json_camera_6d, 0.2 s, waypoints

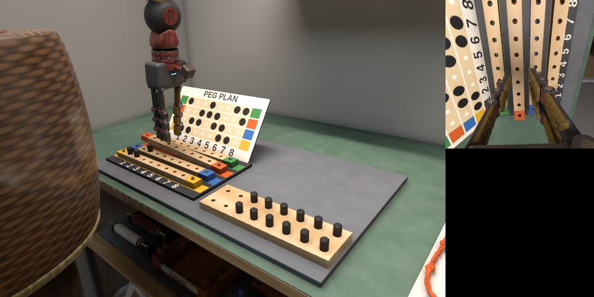R -135 -47 882, 0 90 43, -66 32 -68, 34. Camera 386, -6 -92 -39
{"arm": {"position": [-0.135, -0.047, 0.882], "rotation": [0.751, 0.286, -0.594, -0.660, 0.321, -0.679], "gripper": 0.034}}

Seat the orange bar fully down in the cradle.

{"arm": {"position": [-0.128, -0.037, 0.887], "rotation": [0.753, 0.280, -0.595, -0.658, 0.327, -0.679], "gripper": 0.034}}
